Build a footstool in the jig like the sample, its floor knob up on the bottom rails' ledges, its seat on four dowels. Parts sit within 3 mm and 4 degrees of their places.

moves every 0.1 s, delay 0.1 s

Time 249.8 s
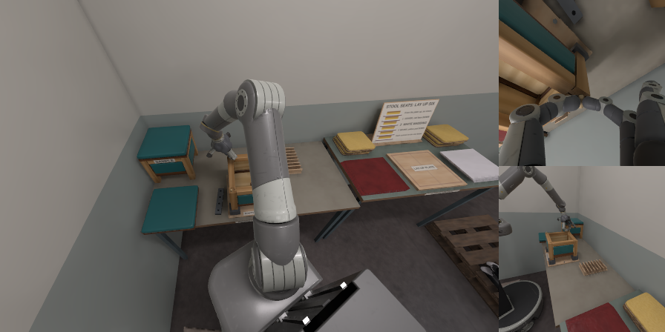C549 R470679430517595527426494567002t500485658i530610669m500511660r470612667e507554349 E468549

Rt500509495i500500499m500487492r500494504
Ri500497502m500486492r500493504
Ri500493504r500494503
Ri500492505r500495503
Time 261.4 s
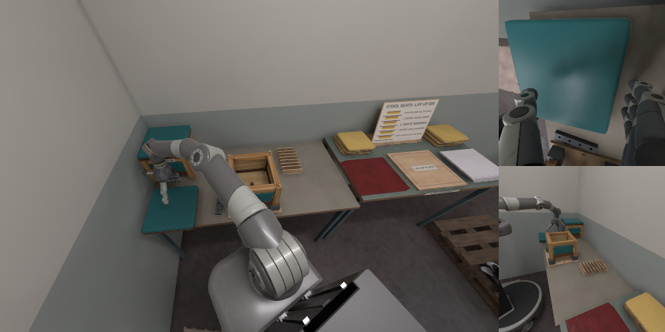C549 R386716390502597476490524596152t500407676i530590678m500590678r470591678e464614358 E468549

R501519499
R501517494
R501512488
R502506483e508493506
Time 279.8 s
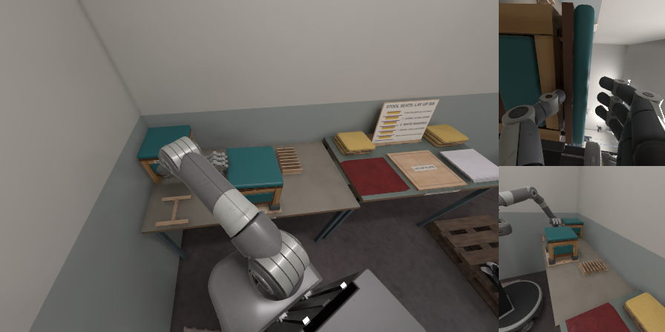C549 R468672399599510512510401501057t500458675i530539678m500538678r470538678e450595343 E468549

R497504500
R494502499
R490501498t500501500
R482499498t500502500
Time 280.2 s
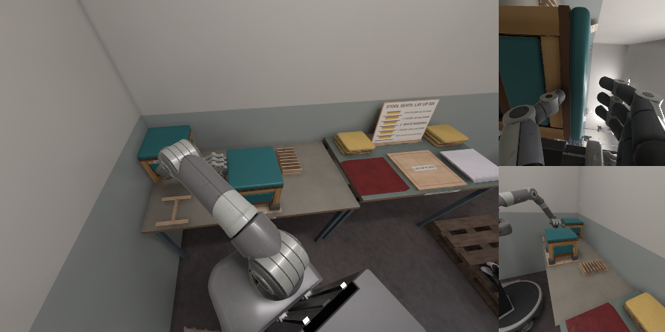C549 R466673399599510512510401501058t500457676i530539678m500538678r470538678e448597341 E468549

R474497497
R467494496
R465491495
R471490496
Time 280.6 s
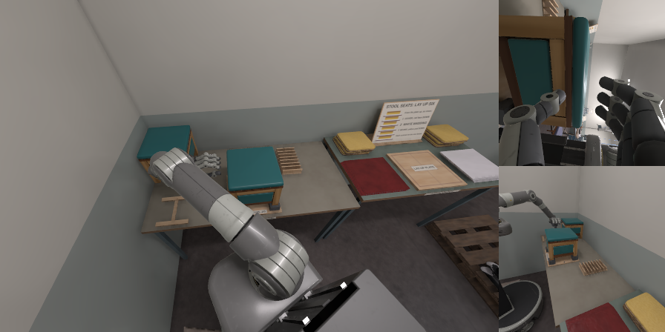C549 R452671397599511512511401501057t500458676i530539678m500538678r470538678e441604334 E468549

R480492497
R490496499
hold
hold
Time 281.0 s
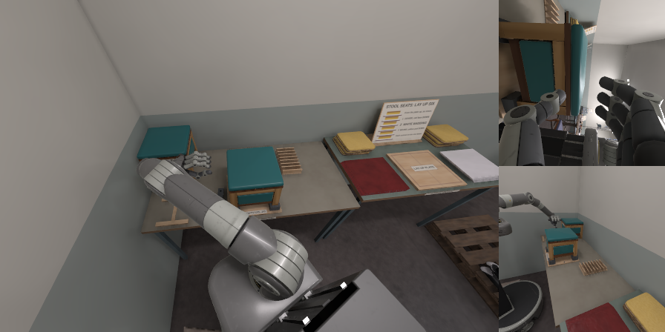C549 R446669397599511512511401501057t500459676i530539678m500538678r470538678e438608331 E468549

hold
hold
hold
hold
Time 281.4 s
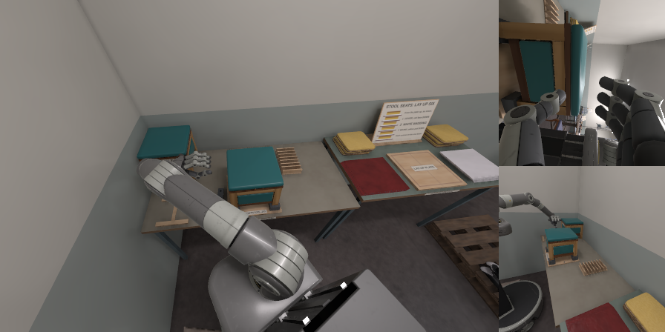C549 R447669397599510512510401501057t500459676i530539678m500538678r470538678e438608331 E468549

R501500500
hold
hold
hold
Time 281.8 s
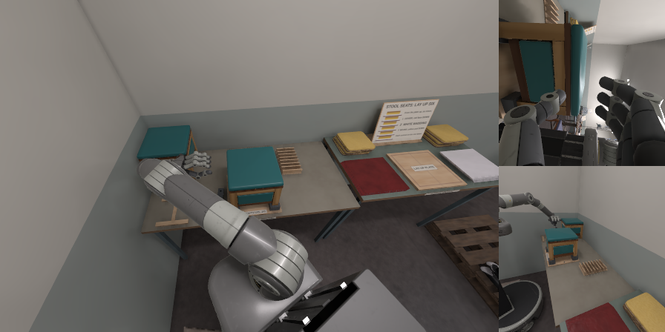C549 R447669397599510512510401501057t500459676i530539678m500538678r470538678e438608331 E468549

done
